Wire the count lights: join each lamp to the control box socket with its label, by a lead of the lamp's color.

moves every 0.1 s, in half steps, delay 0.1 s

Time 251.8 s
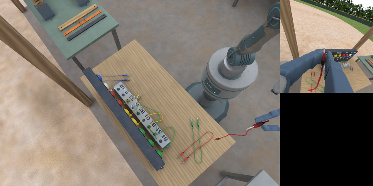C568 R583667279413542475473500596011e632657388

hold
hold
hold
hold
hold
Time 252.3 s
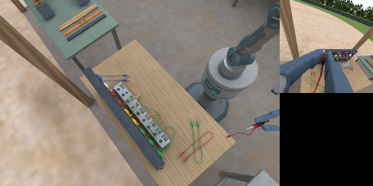C568 R583667279413542475473500596011e632657388

hold
hold
hold
hold
hold
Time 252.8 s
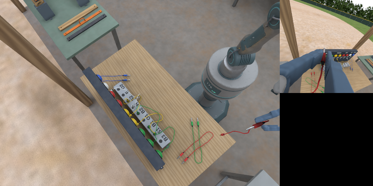C568 R583667279413542475473500596011e632657388

hold
hold
hold
hold
hold
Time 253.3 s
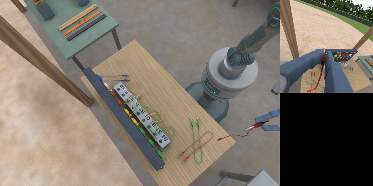C568 R583667279413542475473500596011e632657388

hold
hold
hold
hold
hold
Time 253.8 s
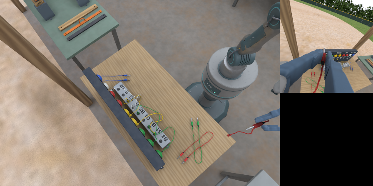C568 R583667279413542475473500596011e632657388

hold
hold
hold
hold
hold
